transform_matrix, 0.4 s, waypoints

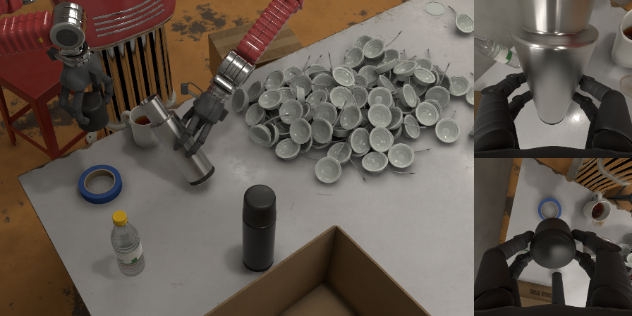R 423 -250 310, 0 0 -100, -43 90 0, 56, tips 18 -36 146, 18 36 146, -18 36 146, -18 -36 146. L 495 -59 128, 7 -74 -67, -80 36 -48, 65, tips 19 40 146, 18 -41 146, -18 -41 146, -18 40 146. Camera 1494 -514 1402, -54 33 -78, 54 84 -1
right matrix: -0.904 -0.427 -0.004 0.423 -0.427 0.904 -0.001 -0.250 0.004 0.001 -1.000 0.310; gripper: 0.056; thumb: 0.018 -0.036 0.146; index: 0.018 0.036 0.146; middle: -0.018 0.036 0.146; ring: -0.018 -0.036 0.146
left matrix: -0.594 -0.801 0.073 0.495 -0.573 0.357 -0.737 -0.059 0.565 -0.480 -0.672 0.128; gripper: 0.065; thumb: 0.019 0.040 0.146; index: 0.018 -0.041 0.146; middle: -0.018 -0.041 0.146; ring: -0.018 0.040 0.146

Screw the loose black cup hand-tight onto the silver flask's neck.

right matrix: -0.485 -0.875 -0.006 0.433 -0.875 0.485 -0.002 -0.197 0.005 0.005 -1.000 0.330; gripper: 0.041; thumb: 0.017 -0.002 0.134; index: 0.022 -0.012 0.125; middle: -0.014 -0.011 0.126; ring: -0.014 0.011 0.127
left matrix: -0.376 -0.926 0.046 0.505 -0.538 0.177 -0.824 -0.065 0.755 -0.334 -0.564 0.134; gripper: 0.051; thumb: 0.018 0.005 0.136; index: 0.018 0.008 0.128; middle: -0.018 0.009 0.128; ring: -0.018 -0.009 0.127
